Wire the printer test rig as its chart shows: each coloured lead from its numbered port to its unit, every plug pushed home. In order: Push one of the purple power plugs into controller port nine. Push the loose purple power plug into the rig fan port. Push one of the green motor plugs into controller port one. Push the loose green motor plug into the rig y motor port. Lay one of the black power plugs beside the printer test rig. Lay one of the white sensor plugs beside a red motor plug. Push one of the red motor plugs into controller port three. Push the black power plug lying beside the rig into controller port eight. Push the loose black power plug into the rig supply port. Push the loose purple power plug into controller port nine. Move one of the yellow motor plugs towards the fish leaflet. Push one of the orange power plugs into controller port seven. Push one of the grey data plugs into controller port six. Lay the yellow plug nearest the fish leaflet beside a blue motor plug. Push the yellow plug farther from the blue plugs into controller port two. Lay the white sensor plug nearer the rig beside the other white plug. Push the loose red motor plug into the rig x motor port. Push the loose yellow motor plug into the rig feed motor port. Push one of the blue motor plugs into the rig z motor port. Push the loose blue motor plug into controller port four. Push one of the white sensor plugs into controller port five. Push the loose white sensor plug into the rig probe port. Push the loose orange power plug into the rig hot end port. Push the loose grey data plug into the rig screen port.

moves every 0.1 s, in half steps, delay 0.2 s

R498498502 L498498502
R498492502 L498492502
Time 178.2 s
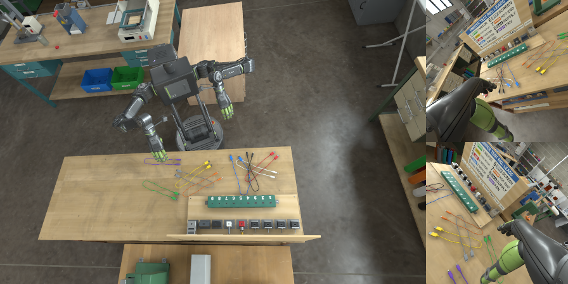C563 R382790385500600499534499406096t515488623i521606624m504606625r487607622l472604602e312782430 L469798451500600501467499594096t515512623i521394624m504394625r487393622l472396602e511780523

R500480502e502482500 L500480502e500482500
R499462504e502466500 L500462502e500466500
R499448504e502456500 L498448502e498456498
R498452502e504458499 L497452504e499458496
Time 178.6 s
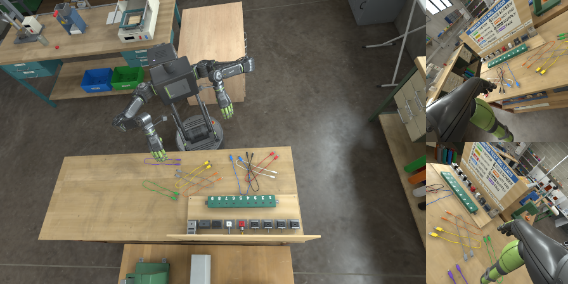C563 R382785385500600499534499406096t515488623i521606624m504606625r487607622l472604602e312778430 L469794451500600501467499594096t515512623i521394624m504394625r487393622l472396602e511776523

R498454502e502458498 L498454502e500458498
R498456502e500458500 L500456502e500458498
R500456502e500458500 L500456502e500458500
R498464502e498462500 L497464504e502462500
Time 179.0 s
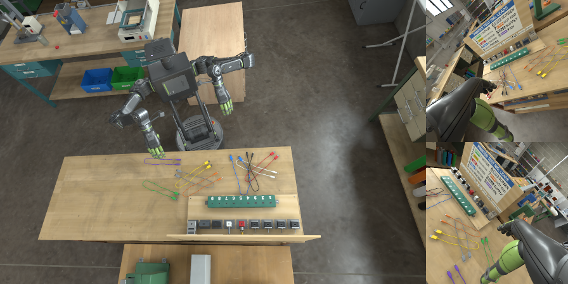C563 R382775385500600500534499406096t515488623i521606624m504606625r487607622l472604602e312768430 L469784450500600501467499594096t515512623i521394624m504394625r487393622l472396602e511767523

R497478504e496474499 L497478504e502472502
hold
hold
R500498502
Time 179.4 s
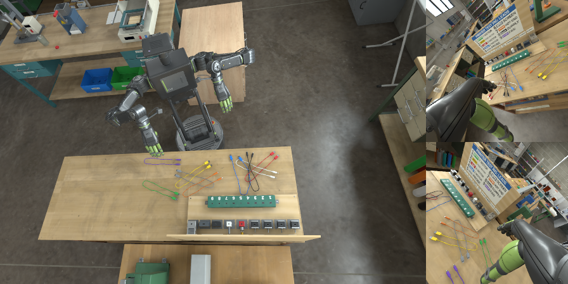C563 R382771385500600499534499406096t515488623i521606624m504606625r487607622l472604602e311762430 L469780451500600501467499594096t515512623i521394624m504394625r487393622l472396602e511761524

hold
hold
Lm500502500
Li498500500m500519499r500511501l500502501
Li496500500m500544485r500542494l502524507
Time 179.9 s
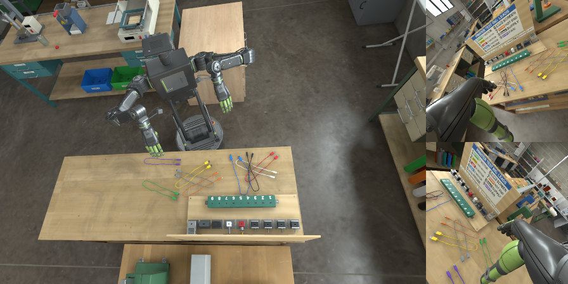C563 R382771385500600500534499406096t515488623i521606624m504606625r487607622l472604602e312763430 L469779451500600501467499594096t515512623i521394624m504394625r487393622l472396602e511761524

Li495500500m502555462r502563467l506554496
Lm502540456r503550448l507561468
Li498500500r502523457l505538455
Ll501511465
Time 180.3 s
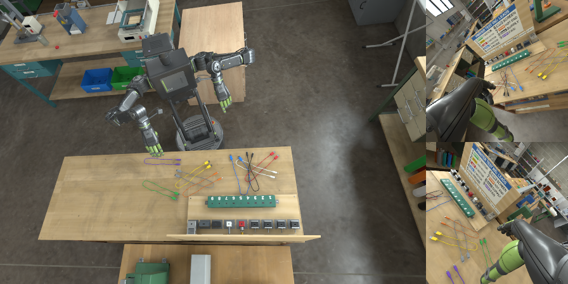C563 R382771385500600500534499406096t515488623i521606624m504606625r487607622l472604602e312763430 L469779451500600501467499594073t515512623i516395624m505453590r489457590l477451597e511761524

Lm500501494l500500486
Lm500500495r500500498l501500497
Rm500498500 Lr500500498l501500498
Ri498500500m500481499r500489501l500498501 Lr500500498
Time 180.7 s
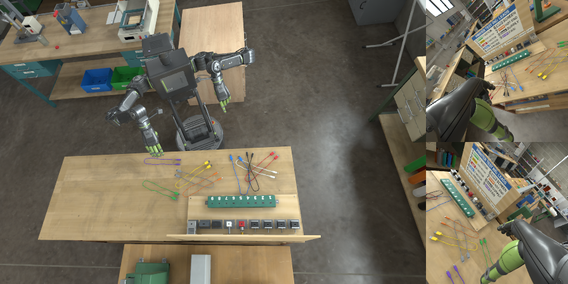C563 R382771385500600500534499406096t515488623i521606624m504606625r487607622l472604602e312763430 L469779451500600501467499594072t515512623i515395624m506457577r490461570l478462563e511761524

Ri496500500m500456485r500458494l502476507 Lr500500498
Ri495500500m502445462r502437467l506446496 Ll500500499
Rm502459456r503450448l507439468 Ll500499499
Ri498500500m502483469l505462455 Lr500499499
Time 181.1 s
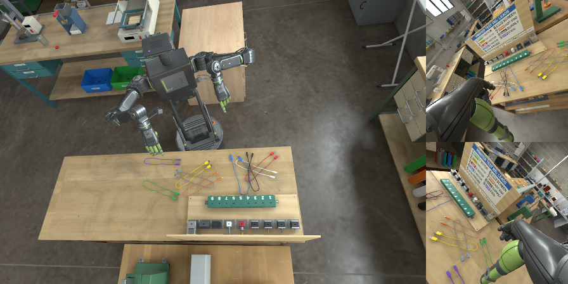C563 R382771385500600500534499406080t515488623i517606624m504561609r488562613l474576609e312763430 L469779451500600501467499594072t515512623i515394624m506456574r490461568l479462561e511761524

Rl501489465 Ll500499499
Rm500499494l500500486 Lr500499499
Rm500500496r500501495l501500495
Rl501501497
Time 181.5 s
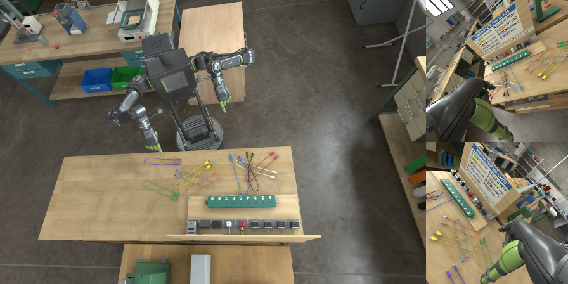C563 R382771385500600500534499406072t515488623i515605624m506544577r490540571l478538563e312763430 L469779451500600501467499594072t515512623i515394624m506456574r490460567l479461560e511761524

Rl500501497 L498500500
Rr500500499l500501499 L496502499500502502500
L495506497499506506500
L493508496498508508500e503520496
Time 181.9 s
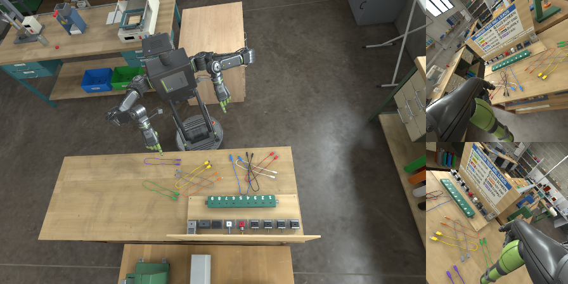C563 R382771385500600500534499406072t515488623i515606624m506544575r490541566l479539560e312763430 L468780450499600501467499594072t515512623i515394624m506456574r490460566l479461560e511761523

L493510494500508508500e504524493
L491514492500508510500e504528493
L490516490498510512500e505532497
L492518490497512514500e504532501
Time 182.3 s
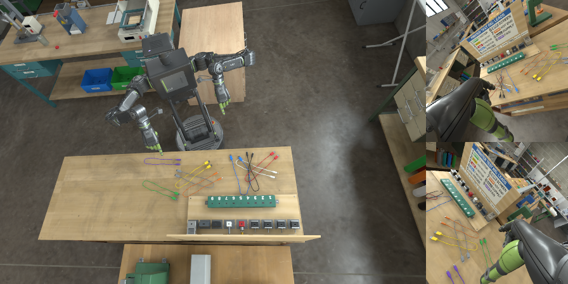C563 R382771385500600500534499406072t515488623i515606624m506544575r490541566l479539560e312762430 L467782449492600501473497596072t515512623i515394624m506456574r490460566l479461560e512766523

L492518490497512516500e504536501
L492520490494512517500e504540503
L494522489494512517500e505542507
Re504502499 L499522487494510517500e504544509
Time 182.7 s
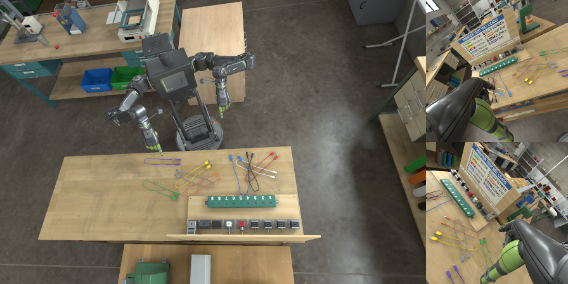C563 R382771385500600500534499406072t515488623i515606624m506544575r490541566l479539560e312763430 L465786446483598500481497598072t515512623i515394624m506456574r490460566l479461560e513772523

L500522488492510519500e501546513
L502522490490510518500e501548515
L508524491488508518500e500546520
L514526491488504518500e501548527
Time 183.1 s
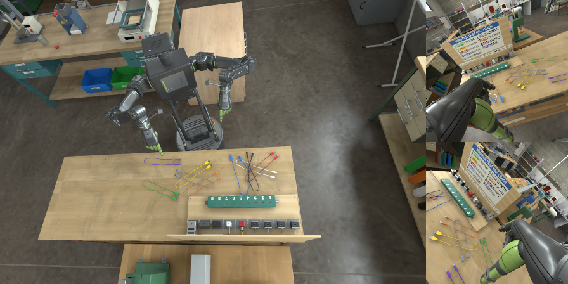C563 R382771385500600500534499406072t515488623i515606624m506544575r490541566l479539560e312763430 L464791443469595497489500599072t515512623i515394624m506456574r490460566l479461560e513781525

L518522492488502518500e499544526
L522524494487502516500e496544528
L526524495485500513500e495542532
L531524496485498513500e495536536
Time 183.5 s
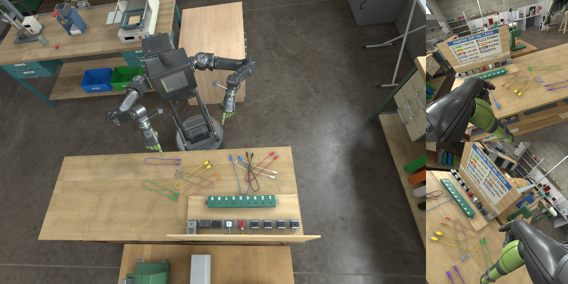C563 R382771385500600500534499406072t515488623i515606624m506544575r490541566l479539560e312763430 L468797440456589489492509599072t515512623i515394624m506456574r490460566l479461560e513793533

L535524499485496511500e494532538
L538524502486494507500e494528538
L542524503487492505500e493526535
L544524505485492503500e492522539
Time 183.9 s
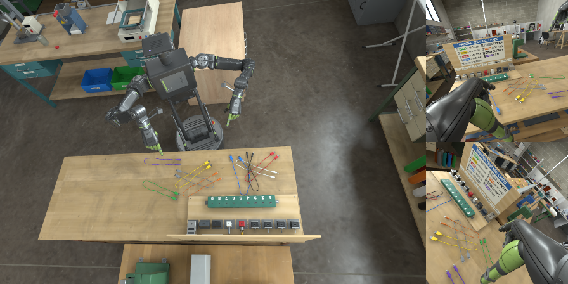C563 R382771385500600500534499406072t515488623i515606624m506544575r490541566l479539560e312762430 L475802439449584479489517598072t515512623i515394624m506456574r490460566l479461560e513799539

L547522508485490501500e492516539
L547522510488490500500e493512542
L547520512488490498500e492510537
L547518512489488496500e493506535
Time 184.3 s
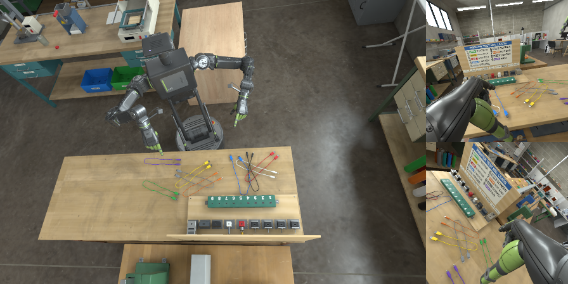C563 R382771385500600500534499406072t515488623i515606624m506544575r490541566l479539560e312763430 L485807440449580467482527594072t515512623i515394624m506456574r490460566l479461560e511803548

L546516514491488494500
L544516515491490494500
L540514514491492492500
L538512514494492491500e496494528
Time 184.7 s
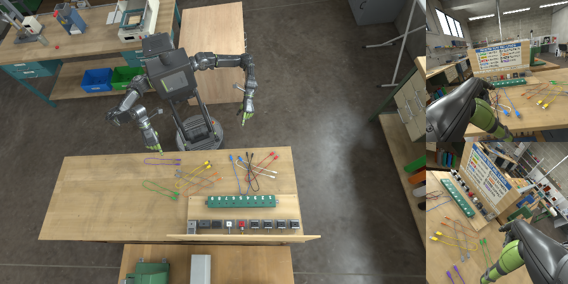C563 R382771385500600500534499406072t515488623i515606624m506544575r490541566l479539560e312763430 L497812442456578456474536590072t515512623i515394624m506456574r490460566l479461560e509804558

L534508513494490491500e497490522
L530506514493492492500e497490522
L526506514495494493500e498490518
L524504511495494493500e499490514
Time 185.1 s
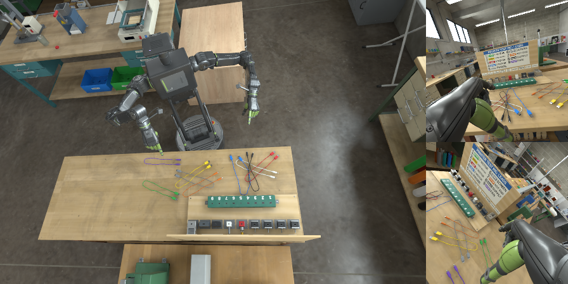C563 R382771385500600500534499406072t515488623i515606624m506544575r490541566l479539560e312763430 L506815445464578449471542586072t515512623i515394624m506456574r490460566l479461560e508803564

L520502510497494493500e498494512
L514502509497496493500e498494508
L511500506e501490506
L507500506499498496500
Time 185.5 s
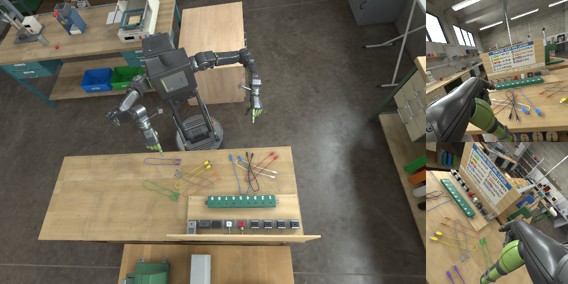C563 R383771385500600499534499406072t515488623i515606624m506544575r490541566l479539560e312763430 L511816447470578446470546584072t515512623i515394624m506456574r490460566l479461560e508802567

hold
hold
L498496502
hold
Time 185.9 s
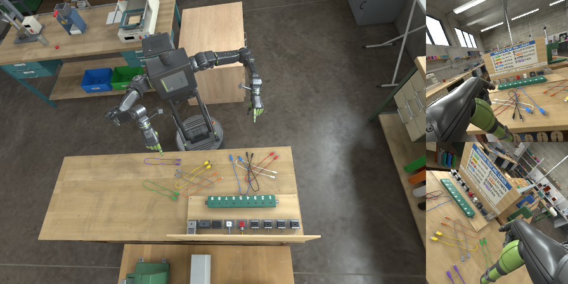C563 R382771385500600500534499406072t515488623i515606624m506544575r490541566l479539560e312763430 L512816447471579445470547583072t515512623i515394624m506456574r490460566l479461560e508801567

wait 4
L495494503
hold
L495496503
hold
hold
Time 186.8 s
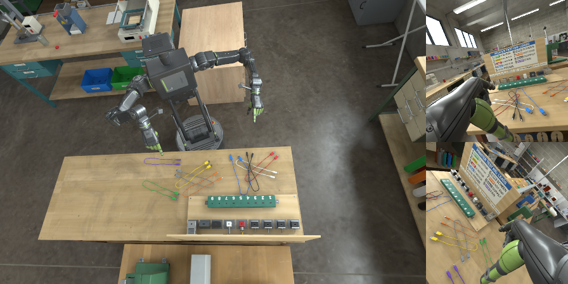C563 R382771385500600500534499406072t515488623i515606624m506544575r490541566l479539560e312763430 L512816447471579445470547583072t515512623i515394624m506456574r490460566l479461560e507801567

hold
R499500504500500498500
R505504507503498495500
R510508510508496489500
R517512516511496484500
R524516521517496479500
R531518527520494473500
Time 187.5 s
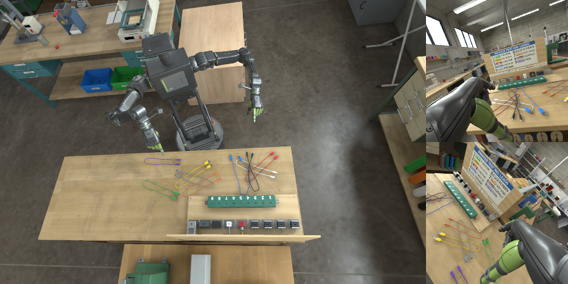C563 R385772387506600504535501406072t515488623i515606624m506544575r490541566l479539560e311765430 L512816447471579445470547583072t515512623i515394624m506456574r490460566l479461560e507801567

R534516534525494468500e492528498
R537514540530494463500e488532500
R539510547537494459500e485536501
R538502553544496454500e483542503
